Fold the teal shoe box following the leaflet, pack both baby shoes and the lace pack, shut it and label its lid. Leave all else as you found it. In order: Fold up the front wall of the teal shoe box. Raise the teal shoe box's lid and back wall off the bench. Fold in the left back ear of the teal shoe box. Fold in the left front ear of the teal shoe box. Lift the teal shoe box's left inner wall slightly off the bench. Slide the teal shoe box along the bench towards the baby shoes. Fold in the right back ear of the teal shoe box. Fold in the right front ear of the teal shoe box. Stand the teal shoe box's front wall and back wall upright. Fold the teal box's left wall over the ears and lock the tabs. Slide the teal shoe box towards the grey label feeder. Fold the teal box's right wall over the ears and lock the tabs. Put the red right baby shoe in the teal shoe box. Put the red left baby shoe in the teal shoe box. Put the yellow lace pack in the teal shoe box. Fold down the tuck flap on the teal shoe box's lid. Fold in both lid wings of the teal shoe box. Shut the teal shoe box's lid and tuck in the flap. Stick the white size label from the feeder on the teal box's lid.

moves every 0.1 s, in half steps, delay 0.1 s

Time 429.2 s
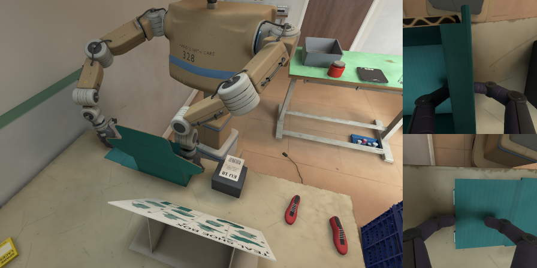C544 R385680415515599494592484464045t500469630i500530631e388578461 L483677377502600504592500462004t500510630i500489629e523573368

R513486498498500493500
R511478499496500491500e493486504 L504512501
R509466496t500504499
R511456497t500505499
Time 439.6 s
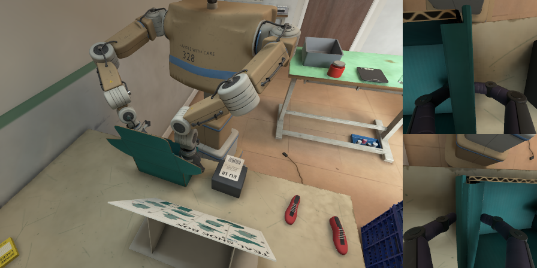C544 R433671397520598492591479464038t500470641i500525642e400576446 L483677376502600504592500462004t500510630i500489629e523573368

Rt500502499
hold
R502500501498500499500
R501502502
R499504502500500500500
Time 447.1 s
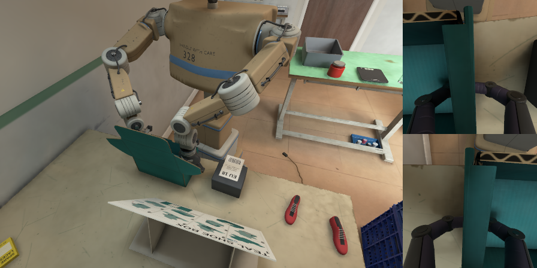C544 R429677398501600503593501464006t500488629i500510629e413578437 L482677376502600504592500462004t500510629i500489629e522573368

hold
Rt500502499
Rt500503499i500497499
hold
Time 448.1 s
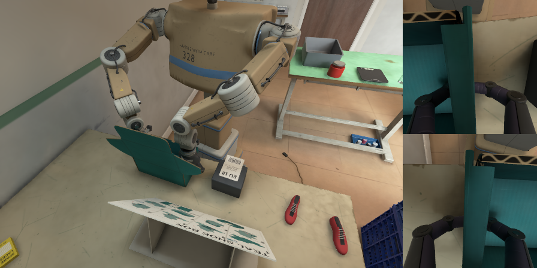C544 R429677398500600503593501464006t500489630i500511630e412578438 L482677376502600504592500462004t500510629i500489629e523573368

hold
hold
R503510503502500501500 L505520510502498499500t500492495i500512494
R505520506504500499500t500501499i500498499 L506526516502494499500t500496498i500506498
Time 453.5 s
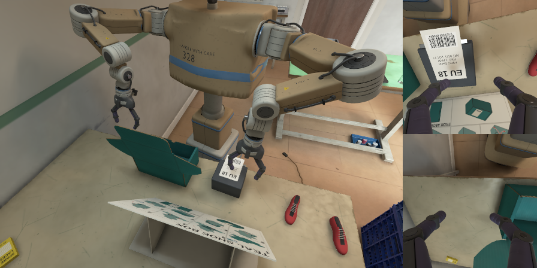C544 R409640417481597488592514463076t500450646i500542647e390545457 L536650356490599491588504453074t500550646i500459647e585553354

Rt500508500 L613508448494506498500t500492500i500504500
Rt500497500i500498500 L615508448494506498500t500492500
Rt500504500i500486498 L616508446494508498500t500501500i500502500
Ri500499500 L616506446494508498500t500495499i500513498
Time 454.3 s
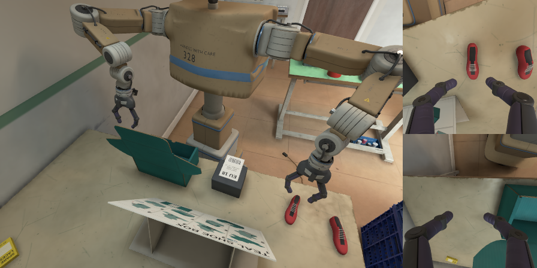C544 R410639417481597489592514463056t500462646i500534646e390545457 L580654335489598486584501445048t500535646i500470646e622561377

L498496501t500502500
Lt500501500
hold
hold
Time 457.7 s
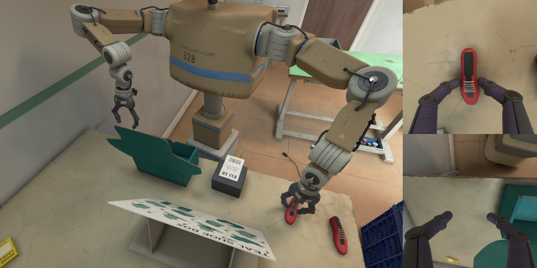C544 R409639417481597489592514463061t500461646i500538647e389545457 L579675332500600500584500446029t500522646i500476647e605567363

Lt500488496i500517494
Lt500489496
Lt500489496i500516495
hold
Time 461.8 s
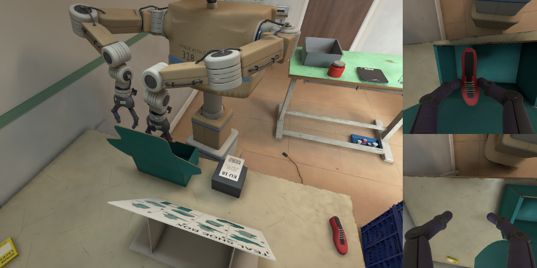C544 R409640418481597488592514463061t500461646i500538647e390545457 L450643390482598507591519464024t500520646i500479646e513558375

hold
hold
hold
L504528501
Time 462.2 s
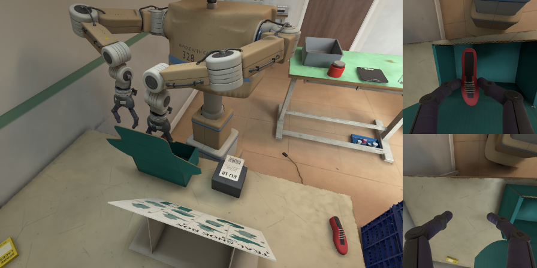C544 R409639418481597488592514463061t500461646i500538647e390545457 L450643390482598507591519464024t500520646i500479646e513558375

L504560501
L504578501
L504578499
L504584499501500504500
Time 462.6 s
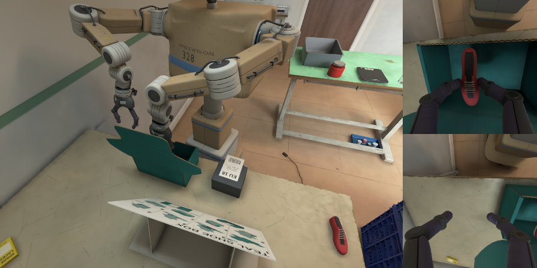C544 R409640418481597489592514463061t500461646i500538647e390545457 L450655389483598507591519464024t500520646i500479646e512564376

L503588497502500507500
L504568495
L503546497
L502526501
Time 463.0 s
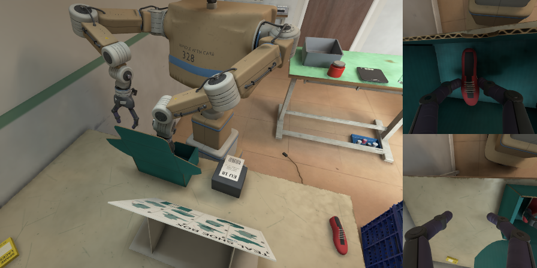C544 R409639418481597488592514463061t500461646i500538647e390545457 L450671389480598508591522464024t500520646i500479646e513576378

L504514501
L504504501
hold
L504498501
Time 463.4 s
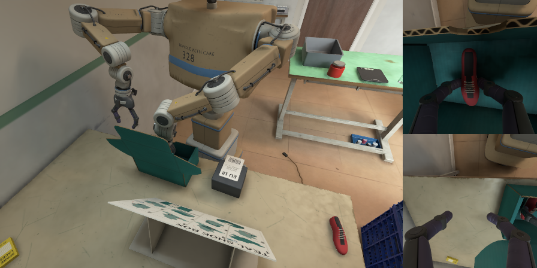C544 R409639418481597488592514463061t500461646i500538647e390545457 L450674389480598508591522464024t500520645i500479646e512579380

hold
Lt500492498i500512497
Lt500497499i500504499
Lt500501500i500499500
Lt500504500i500497500
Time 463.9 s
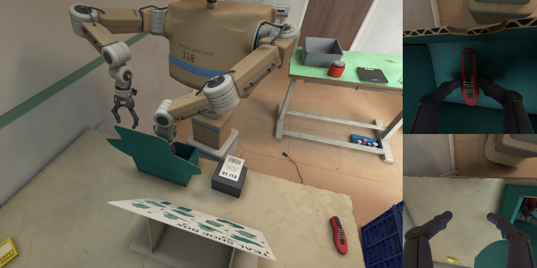C544 R409639418481597488592514463061t500461646i500538647e390545457 L450674389480598508591522464025t500520645i500478647e512579380

Lt500506500i500496500
Lt500509500i500494499
Lt500506500
Li500497500
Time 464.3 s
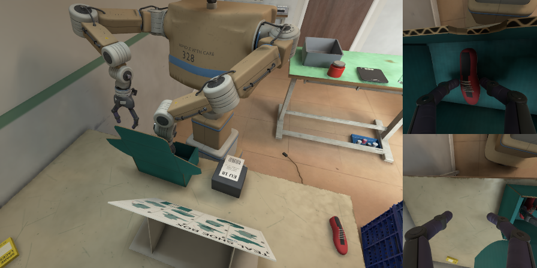C544 R409640418481597488592514463061t500461646i500538647e390545457 L450674389480598508591522464038t500527646i500473646e512579380

hold
hold
L504484501t500507500i500494500
L504464501
L504426501e507450477
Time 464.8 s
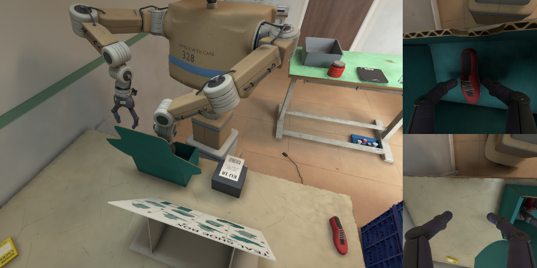C544 R409640418481597488592514463061t500461646i500538647e390545457 L450672389480598508591522464046t500532646i500469647e513578379

L510394503e513428468
R504496501 L518378503e518424466
L532386497e527430464
L568424480499498498500e554450451
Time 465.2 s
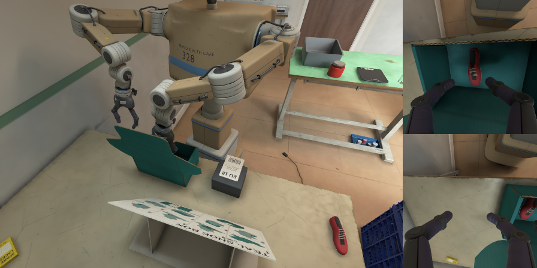C544 R409639418481597489592514463061t500461646i500538647e390545457 L452652389479597508591522464054t500536646i500465646e515566373

L603464461497496497500e579474437
L623486450497496497500e598486435
L628492448497496495500
L625492451495496494500
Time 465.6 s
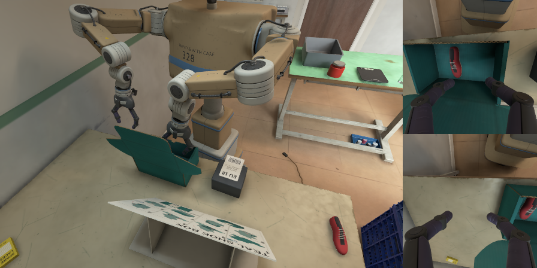C544 R409639417481597489592514463061t500461646i500538647e390545457 L472645381480598505592521465054t500536646i500465646e530559361

L622492452495496494500
L623492450495496494500
L621494450495496494500e607488483
L621500448495496494500e614490489
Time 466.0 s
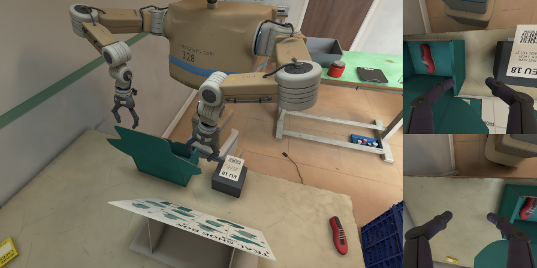C544 R409639418481597488592514463061t500461646i500538647e389545457 L496644371483598501593517468054t500536646i500465646e553557353

L621506443495496494500e615498498
L619510443495494494500e612504508
L617510442495494494500e608506517
L614510444495496494500e603504524
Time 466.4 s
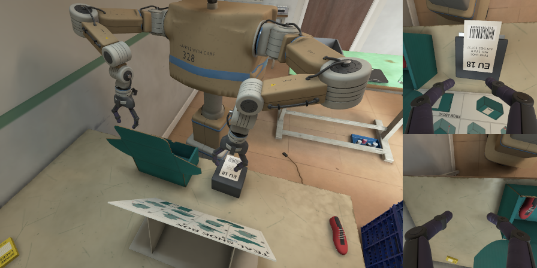C544 R409639417481597489592514463061t500461646i500538647e390545457 L521645359485599497595513470054t500536646i500465646e577556353

L613508441493496496500
L617508442493496496500
L617508442493496494500
L614508444495496494500
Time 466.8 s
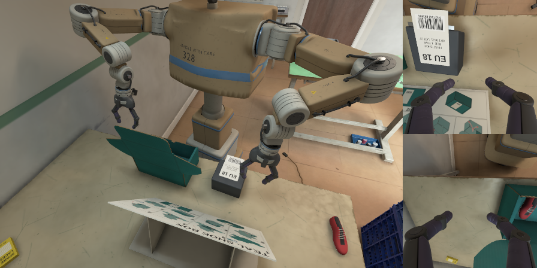C544 R409639417481597489592514463061t500461646i500538647e390545457 L544647346488599493596510473054t500536646i500465646e599558359

L614510444495496494500
L614510446493496496500
L614508444493496496500
L615508442493496494500
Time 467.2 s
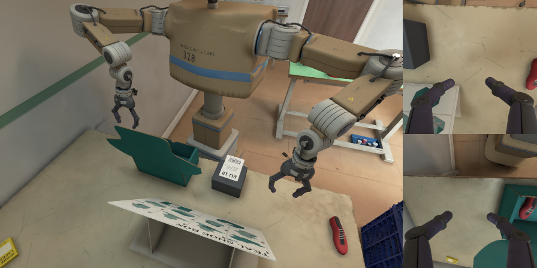C544 R409639417481597489592514463061t500461646i500538647e389545457 L568650334491599490597507475054t500536646i500465646e613560369

L614508444493496494500
L612508443493496494500
L612506443493496496500
L613508441493494496500
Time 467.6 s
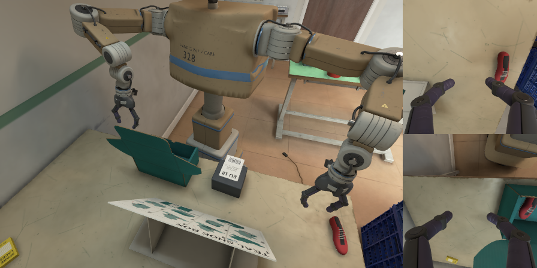C544 R409639417481597489592514463061t500461646i500538647e389545457 L591652321494599486597503478054t500536646i500465646e619561374

L605506447493496496500
L566502465495498496500
L525498486
hold
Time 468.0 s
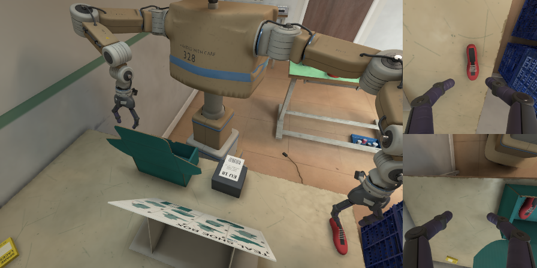C544 R410639417481597489592514463061t500461646i500538647e389545457 L609654312495598483598501480054t500536646i500465646e619562374

hold
hold
hold
L495496503
L493496504
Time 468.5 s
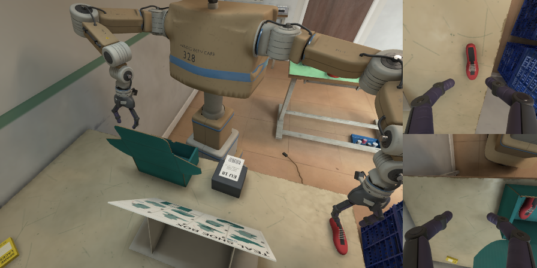C544 R409639417481597489592514463061t500461646i500538647e389545457 L609654312496598483598500480054t500536646i500465646e619562374

hold
hold
hold
L507532492511498497500
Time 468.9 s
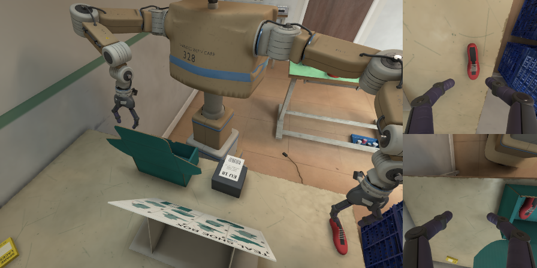C544 R409639417481597489592514463061t500461646i500538647e389545457 L608654312496598483598500480054t500536646i500465646e619562374

L514570481523496494500
L511582482527498493500
L504570493520500495500e367586441
L500548500509500496500e410572474
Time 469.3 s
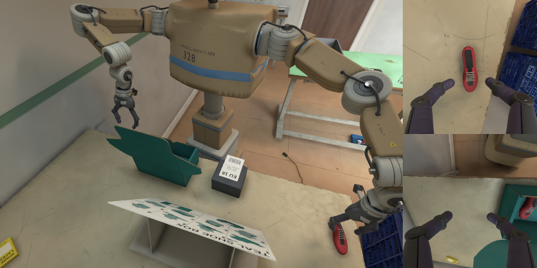C544 R409639417481597489592514463061t500461646i500538647e389545457 L610667309499600497598501481054t500536646i500465646e602570362

L499534504
L501520504
L501510504500500500500
L499502504
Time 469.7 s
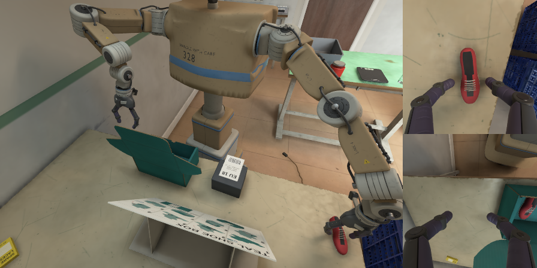C544 R410639417481597488592514463061t500461646i500538647e389545457 L610675309500600500598500481054t500536646i500465646e590581359

hold
hold
hold
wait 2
L500494506
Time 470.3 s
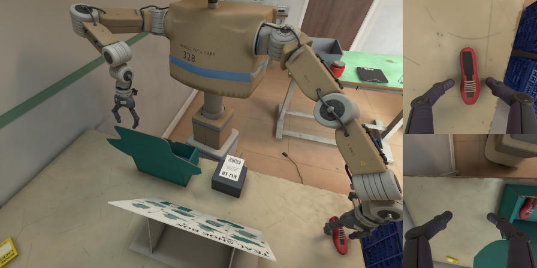C544 R409639417481597489592514463061t500461646i500538647e389545457 L610675309500600501598500481054t500536646i500465646e589582359

hold
L500494506
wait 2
Lt500496500i500505500
hold
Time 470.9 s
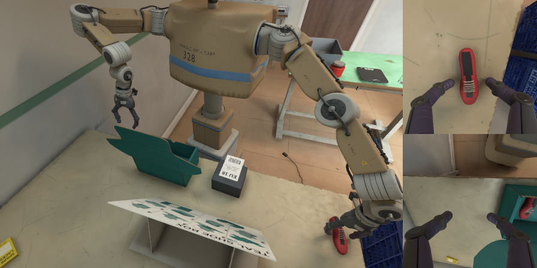C544 R409639417481597489592514463061t500461646i500538647e389545457 L610675309500600501598500481054t500536646i500465646e589582359

Lt500496500
Lt500496500i500505500
Lt500496500i500505500
Lt500496500i500505500
